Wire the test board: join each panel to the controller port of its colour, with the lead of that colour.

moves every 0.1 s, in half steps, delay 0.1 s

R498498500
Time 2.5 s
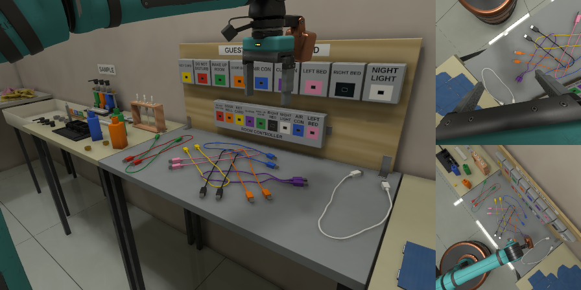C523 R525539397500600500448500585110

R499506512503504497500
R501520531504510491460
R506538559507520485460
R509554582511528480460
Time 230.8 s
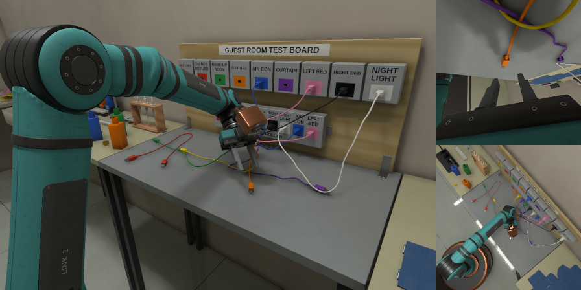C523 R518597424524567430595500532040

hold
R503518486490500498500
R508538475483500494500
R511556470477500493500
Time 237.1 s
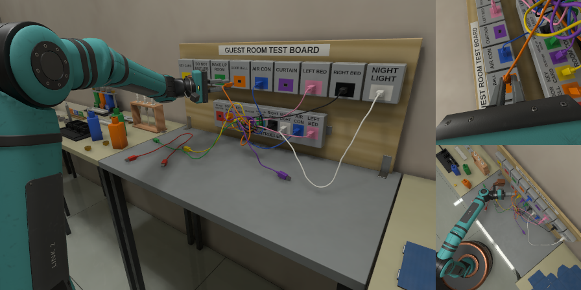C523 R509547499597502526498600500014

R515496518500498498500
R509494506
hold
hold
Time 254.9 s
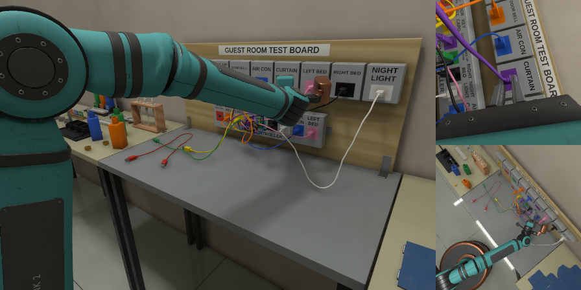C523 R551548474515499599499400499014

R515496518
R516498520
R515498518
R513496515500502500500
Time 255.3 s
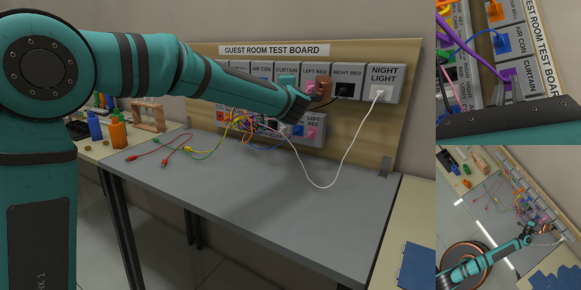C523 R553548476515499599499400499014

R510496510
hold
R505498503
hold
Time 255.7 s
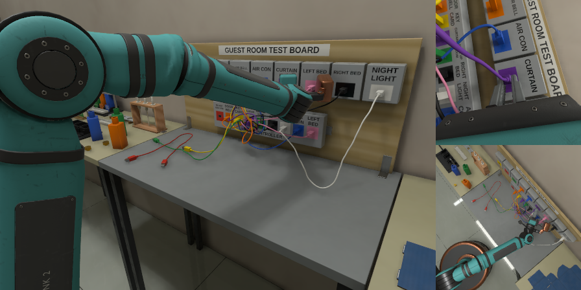C523 R555547478515499599499400499014

hold
hold
R505498503
R508498508
R513498513
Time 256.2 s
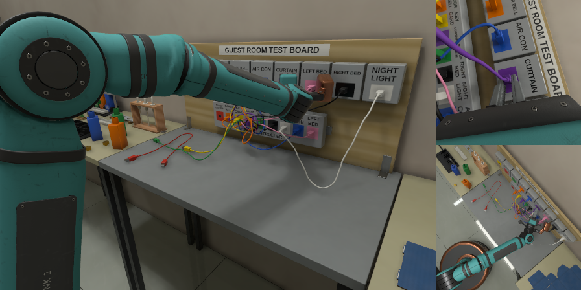C523 R555547479515499599499400499014

R515498514500502500500
R515498514
R512498511500504500500
R510498510
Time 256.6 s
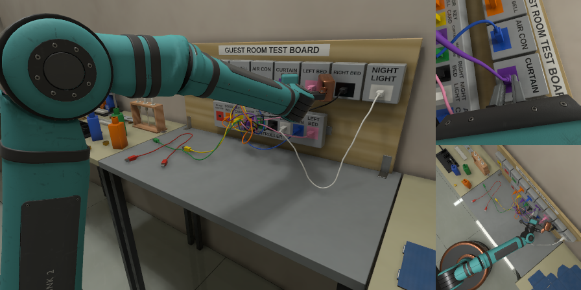C523 R556547480514499599500400499014

hold
hold
R503498503
R499498496500502500500
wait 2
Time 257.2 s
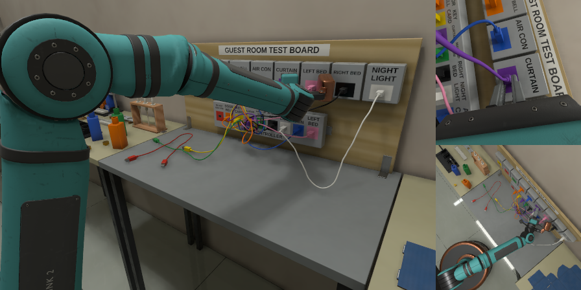C523 R556547480515499599500400499014

R499498496
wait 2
R499498496500500500510
R499498496500500500506
hold
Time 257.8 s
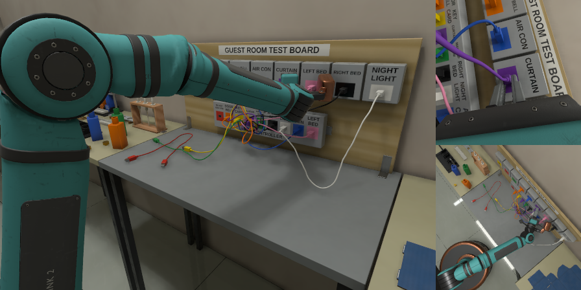C523 R556548480515499599500400499023

hold
R497496495
R495496495
R495496493500500500480
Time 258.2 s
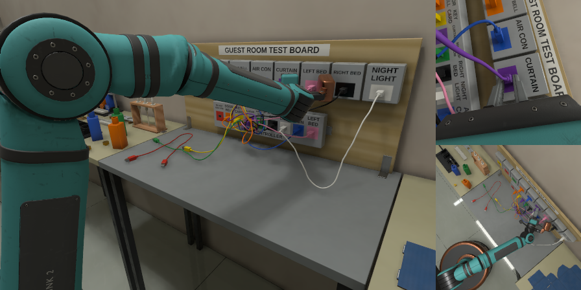C523 R556548479515499599500400499020

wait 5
R502498502500500500500
R507498508500502500500
R508498510
R510498510
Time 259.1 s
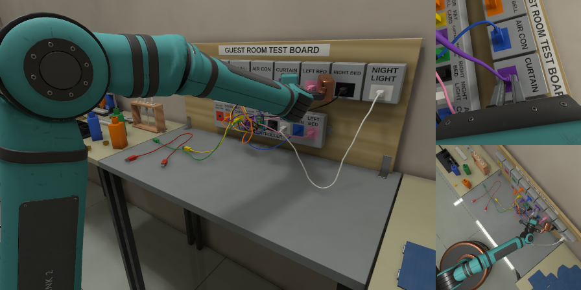C523 R556547479515500599500400500014

R510498510
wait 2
R503498505
R498498498500500500500
R497498497
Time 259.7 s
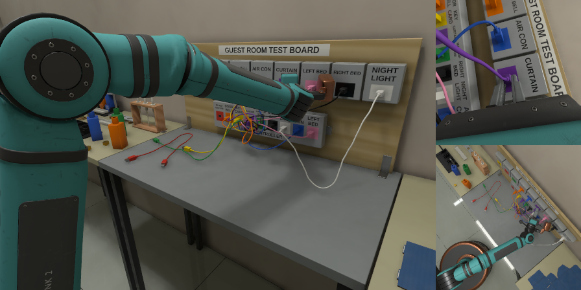C523 R556547479515500599500400500014

hold
hold
R498498498500500500515
hold
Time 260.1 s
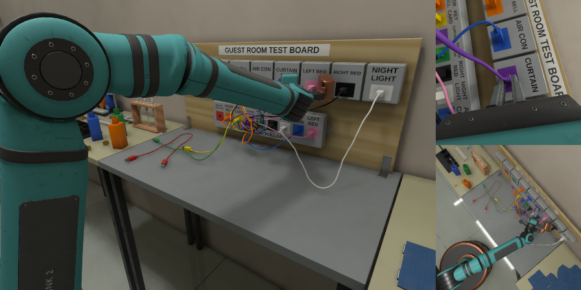C523 R556547479515500599500400500014

hold
hold
hold
hold
R495496493495500493500
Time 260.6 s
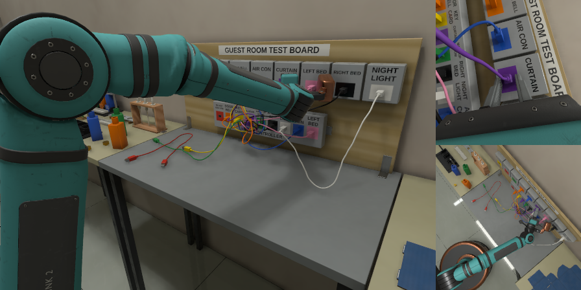C523 R556548479515500599500400500029

R489496483487500483500
R481494463479500473500
R472494441474500468500
R459490417471500465500
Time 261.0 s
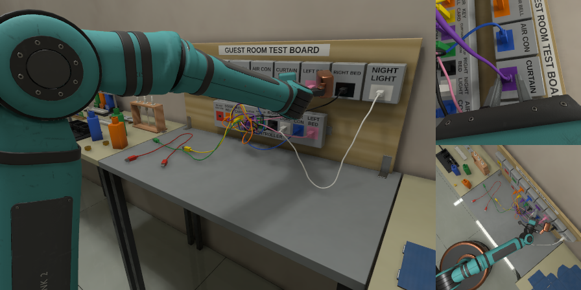C523 R554547475515507599488401509029

R446486402469498463500
R437484404471490465500
R437486414472482467503
R438492429473474472500
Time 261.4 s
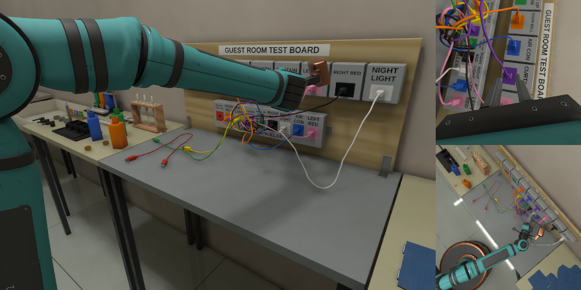C523 R546545461515518597470407522029

R440494438473468474500
R439494443475464474500
R438494445477462474500
R436496447477462474500
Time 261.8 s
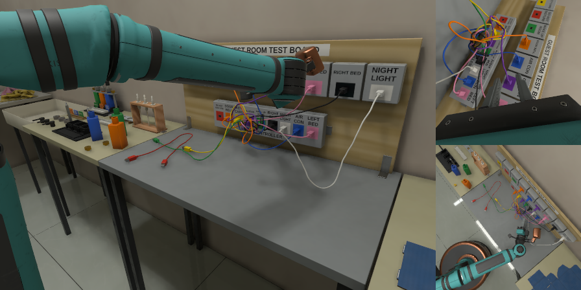C523 R535545450500532595450418528032

R435498451479462475500
R433498452479462473500
R431500458479462473500
R428502464482462471500
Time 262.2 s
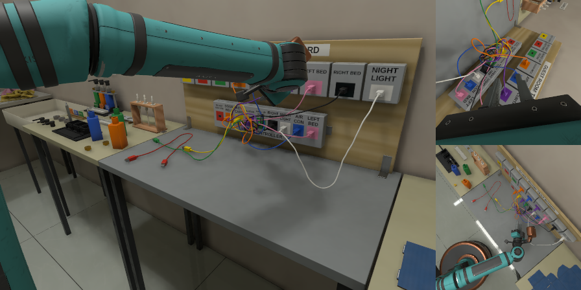C523 R526545444488542590435429525032

R427502470482462471500
R426504475484462472500
R426506484484460472500
R428510494486460470500
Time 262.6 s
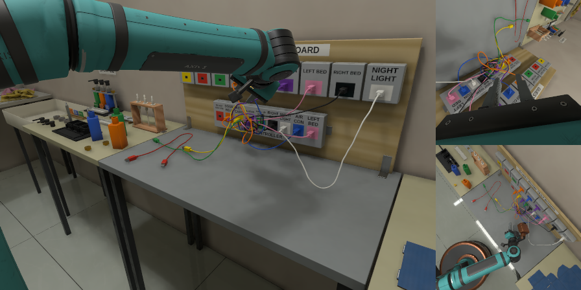C523 R514546439478554581420443516032

R430510503488460471500
R432512512490462469500
R435512518490460469500
R438514523492460470500
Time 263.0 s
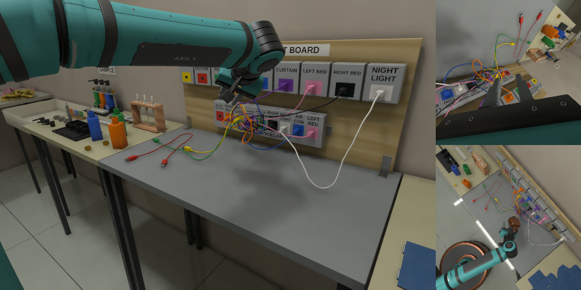C523 R503548440471564572409458501032

R441514528494460470500
R442514530498460471500
R442514530501460469500
R442514530501460469500
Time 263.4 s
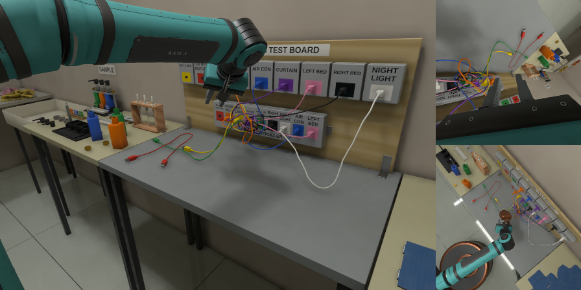C523 R492551445467572562405476478032

R442514530503460470500
R442512530504460472500
R442512530506458473500
R437514533507456477500
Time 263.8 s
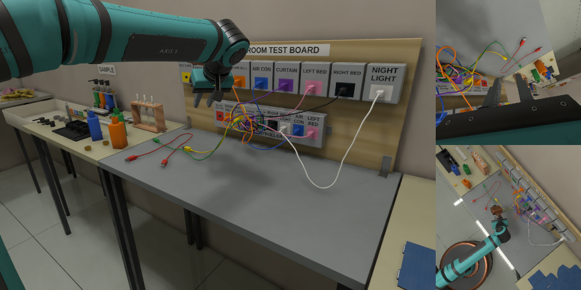C523 R484553450467576556409490459032

R430516538506454483500
R423518542502452490500
R417518543501452496500
R412518544500450500500
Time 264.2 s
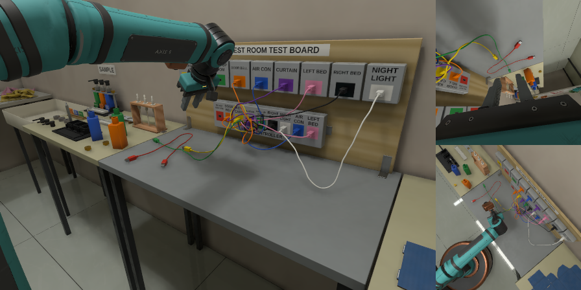C523 R473556456461578548422500437032

R410516544500450502500
R410518544502450502500
R410518544503450505500
R412518544503450507500
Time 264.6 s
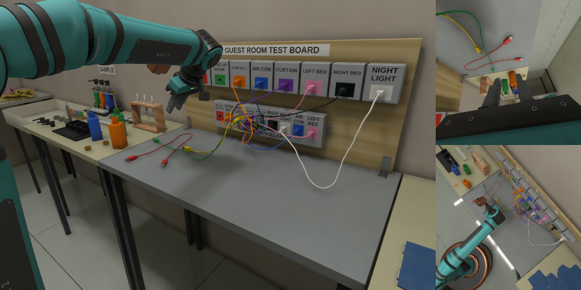C523 R459560464449578536443500418032

R413516542503450507500
R413516542502450509500
R413514542504450509500
R415514541504450511500
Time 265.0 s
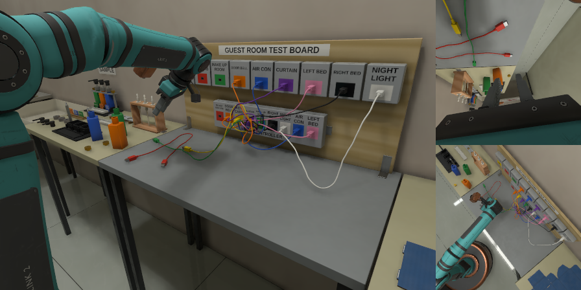C523 R443563472437575519472500404032

R415516541502450511500
R418520539502450511500
R418526539500450510500
R422534536500450510500
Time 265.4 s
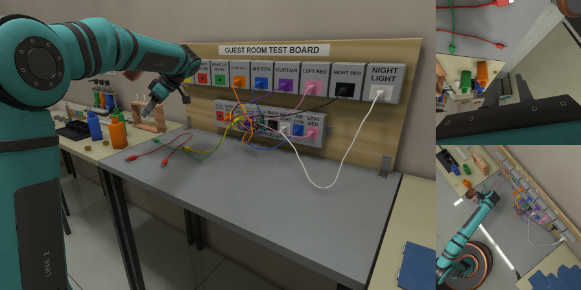C523 R431566478431572503496500400032

R429544534498450510500
R437556527498450510500
R448568523498450508500
R458578515499450506500
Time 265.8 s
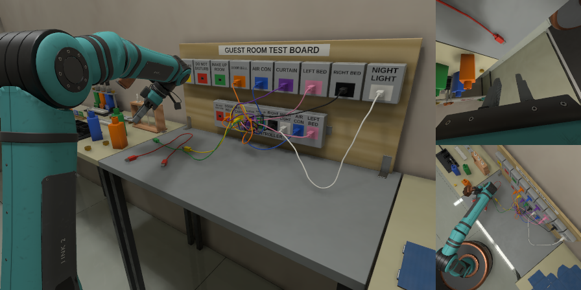C523 R419576484430568480527500404032

R469584510499450504500
R478586505500456502500
R485584501500462500500
R492570498500474500500
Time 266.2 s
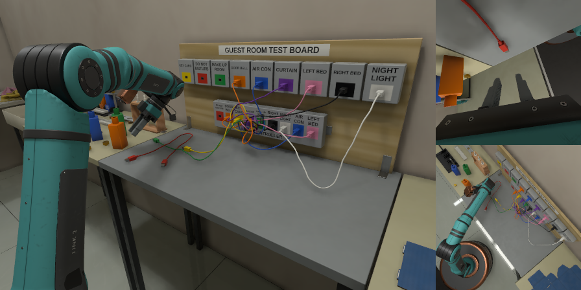C523 R415588486435567464549500413032

R497552497
R498530498
R498516498
hold
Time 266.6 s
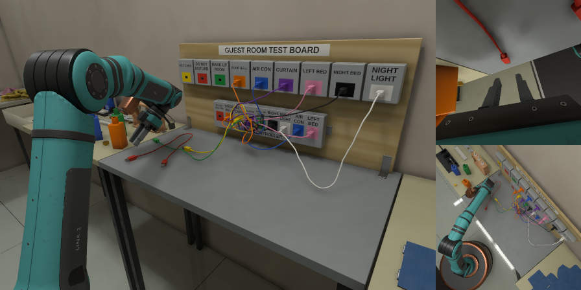C523 R414597486438567458556500417032

hold
R500498498
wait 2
R492516490494500507500
R485536484489500514500
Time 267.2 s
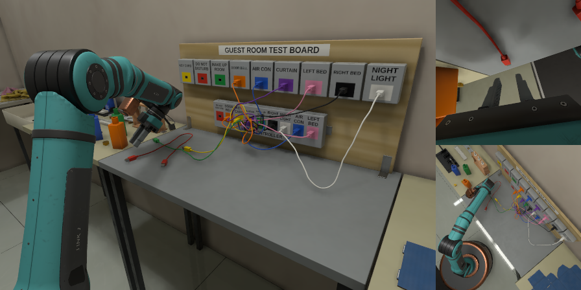C523 R414597486438567458556500417032

R482556482485498519500
R481560484488500518500
R487550487493500513500
R494536490
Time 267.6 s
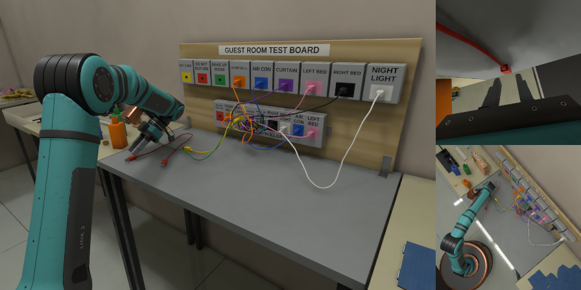C523 R411607484432557453557500418032

R497520495
R498510498
hold
hold
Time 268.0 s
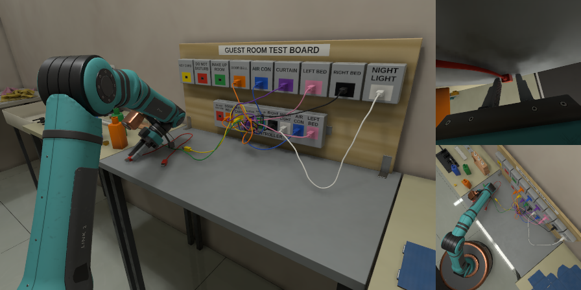C523 R411610483432556453557500418032

R500498498500500500468
hold
hold
hold
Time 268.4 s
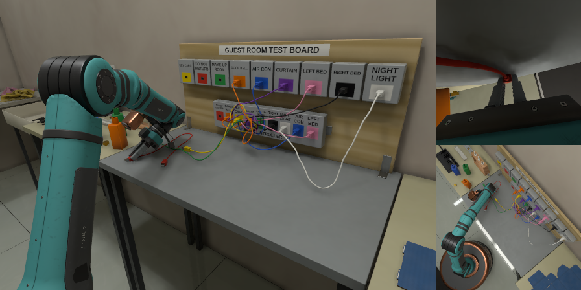C523 R411610483432556453557500418016

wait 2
R498494498
R500478500500504500500
R500460502500512500500
R501444504500524500500
R503438507500536500500
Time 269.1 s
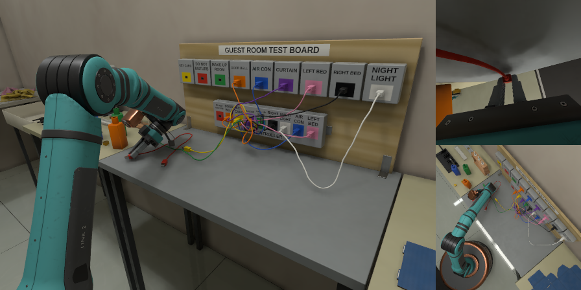C523 R411607484430556455554500416016

R504438511500544500500
R505438513500550500500
R507440516502552500500
R509438514502552500500
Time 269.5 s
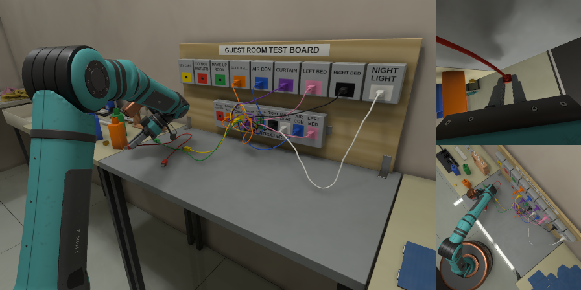C523 R411596486421556476528499404016

R513440515502552500500
R517440518500550500500
R520444519500550500500
R526448520500550500500
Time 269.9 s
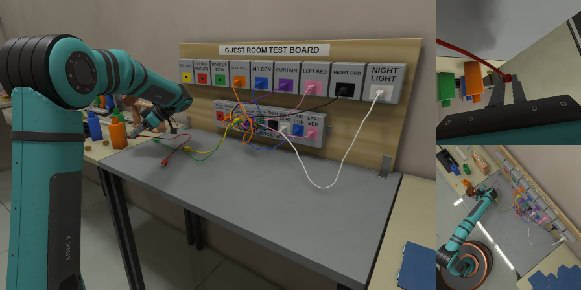C523 R413588489417556497504499400016

R530450521502552500500
R536452522502552500500
R541458526502552500500
R547464527502552500500
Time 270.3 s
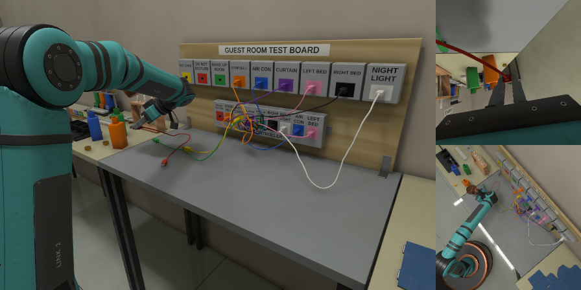C523 R419581493419556520475499403016

R551472528502552498500
R554480526500552498500
R558488527500552498500
R561496528500550500500
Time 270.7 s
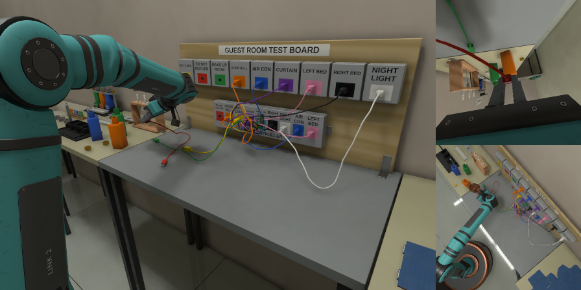C523 R428576498430556545446500416016

R562502526502550500500
R562504526502552500500
R560506525500552498500
R562506524500552498500
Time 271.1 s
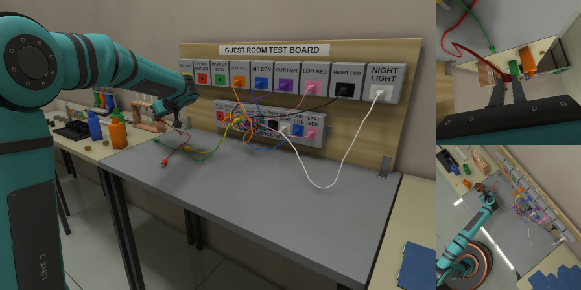C523 R438577503445555563424499435016

R562508524500552498500
R564508524500552498500
R563508522500552498500
R563508522500552498500
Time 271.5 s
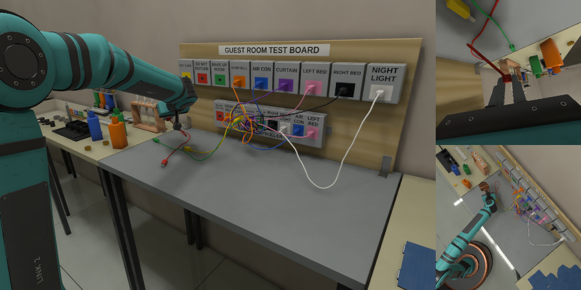C523 R447579507463556574410499456016

R563506520502550498500
R563506520502550498500
R563506520500550498500
R563508520500552498500
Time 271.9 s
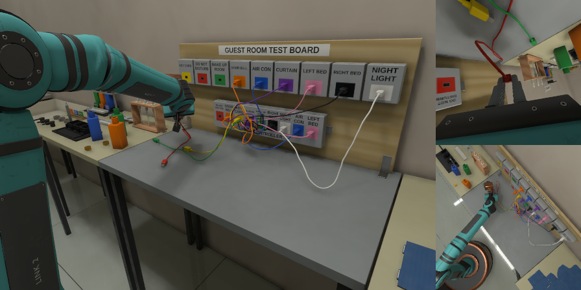C523 R459580511488555582401500486016

R562508518500550498500
R558508517500546498500
R550506513500542498500
R543504511500536498500
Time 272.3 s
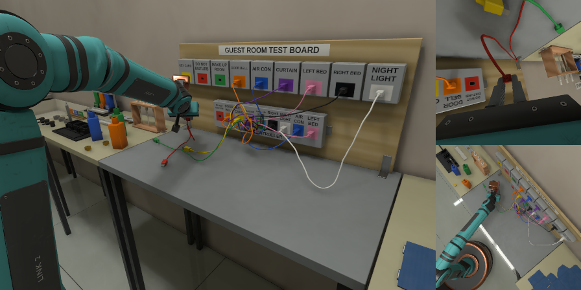C523 R468582514508556583400500510016

R537502510502530498500
R531500507502524500500
R527500506502522500500
R527500506500522500500
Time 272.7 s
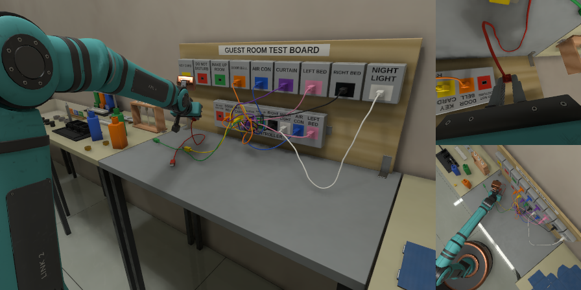C523 R474583516523555580404500528016

R529500506500524500500
R530500505500524500500
R528500504500524500500
R534502505500528500500
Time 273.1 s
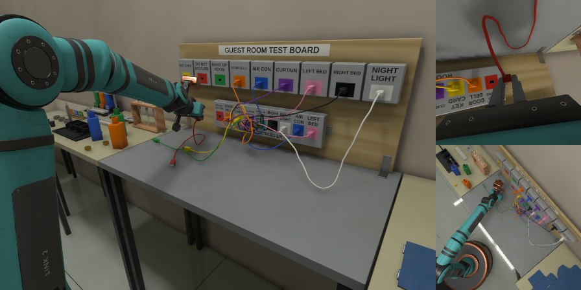C523 R478584517532556577408500538016

R545502508500536498500
R557502512502540498500
R562504514502540498500
R555504512502530498500
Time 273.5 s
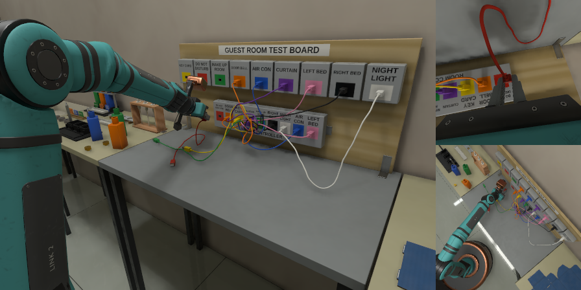C523 R487585519547556568418500557016

R543502509
R528500504
R516498501
R506496499500502500500
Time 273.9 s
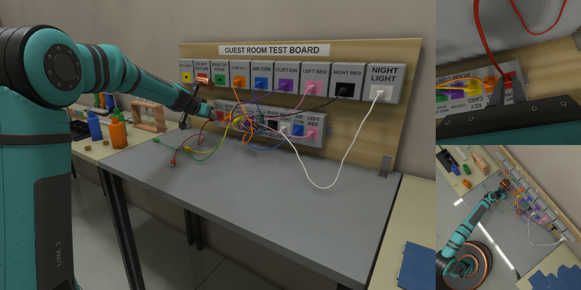C523 R493586521553555565422500563016

hold
hold
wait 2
R505498505
R511498515
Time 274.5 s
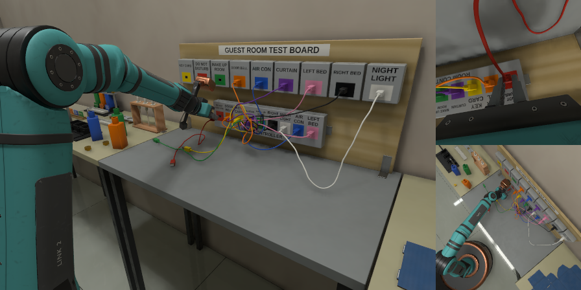C523 R493586521553555564423500564016

R520498523
R523498528
R521496525
R520494521
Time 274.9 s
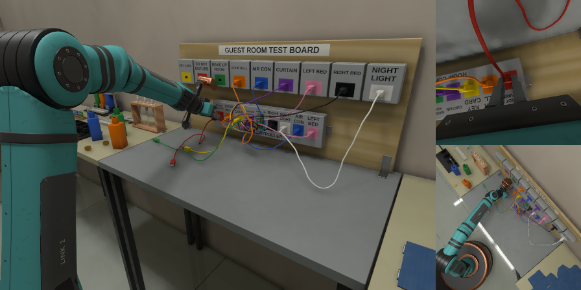C523 R496586524553555564423500564016

R515496518
R515496516
hold
hold
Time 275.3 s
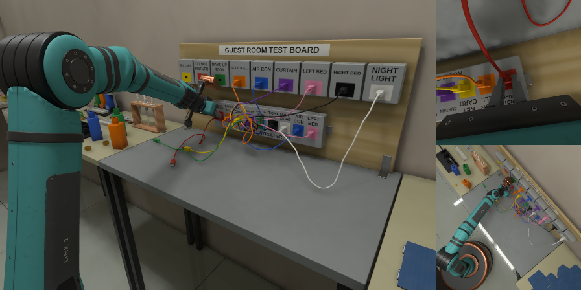C523 R497586526553556564423500564016

R508496508505500497500
hold
hold
hold
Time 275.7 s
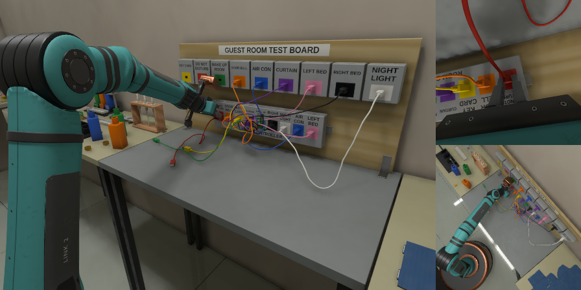C523 R497586526553556564423500563016

hold
R503496503502500498500
R501496496500500500500
R499496496
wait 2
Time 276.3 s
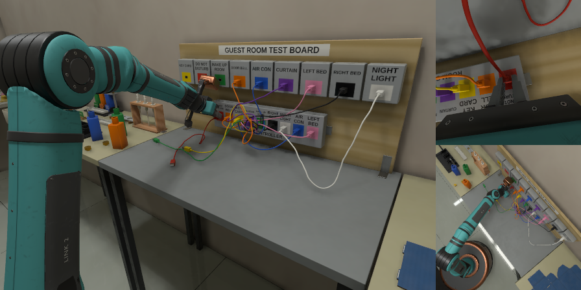C523 R497586526553556564423500563016

hold
R501496496500500500511
hold
hold
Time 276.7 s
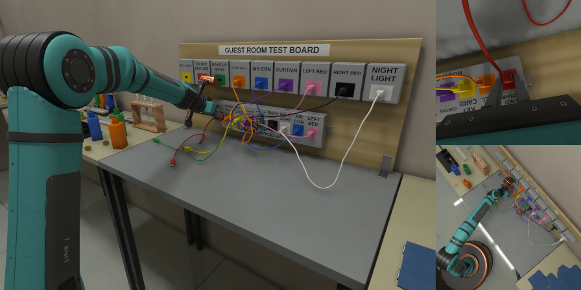C523 R498586526553556564423500563027

hold
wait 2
R487484485
R474472468500498500500
R456470447498488502500
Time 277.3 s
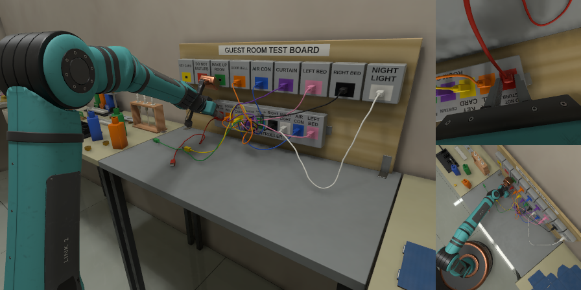C523 R497585525553556564423500563027

R443476434495480503500
R438490429490470506500
R437498431486464509500
R439504433481462512500
